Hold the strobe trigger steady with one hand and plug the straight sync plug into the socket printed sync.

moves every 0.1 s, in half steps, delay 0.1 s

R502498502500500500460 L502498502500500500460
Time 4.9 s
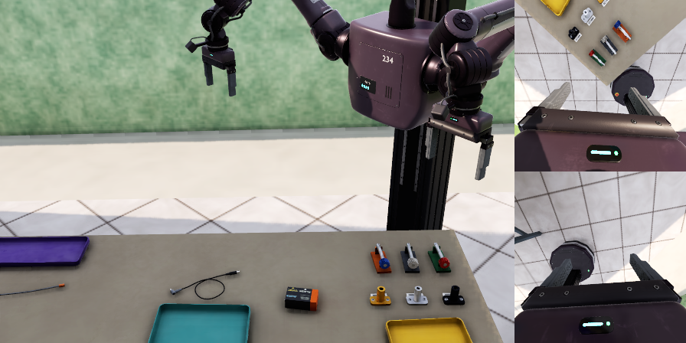C530 R470668664500600500439500579110e520589721 L600654509500600500439500579110e656581562

R500502502495498503460 L502504502497502504460
R495510503490494508460 L500512502494504509460
R489520504481488515460e509532552 L497526504491508517500
R483528503470482521472e520552579 L493538505487514526468
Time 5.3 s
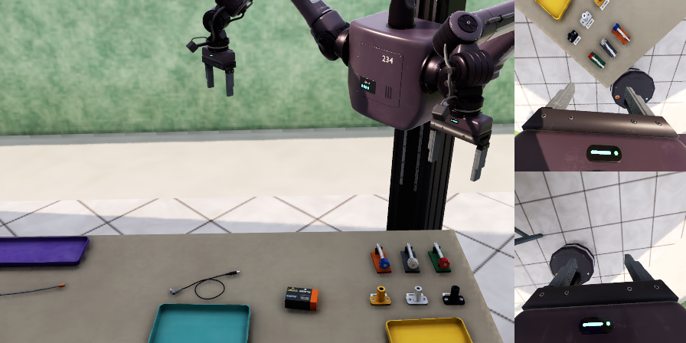C530 R469670664496600494436502577083e520591725 L600656509495600497441500581087e660583562

R484530497463480524500e518578591 L489544506484516532500
R486530489461480523500e517588584 L486542508484516532500
R489530484463482522500e520586569 L484540507486514532500
R493530470464482520500e523574553 L481542505488514532500
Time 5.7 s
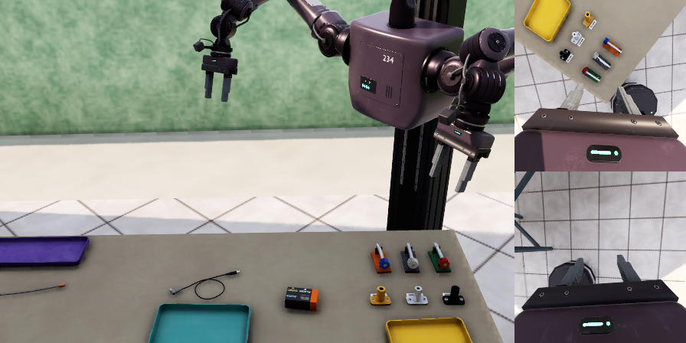C530 R465676663482592466425510565062e524606744 L597666510472595488451497587063e678599560

R500528457462482519500e531546540 L479542504488514534500
R511526441460484519500 L473544503487514536500
R520524424460486519500 L469542502487514536500
R529522410465490516500 L462538499490514535500
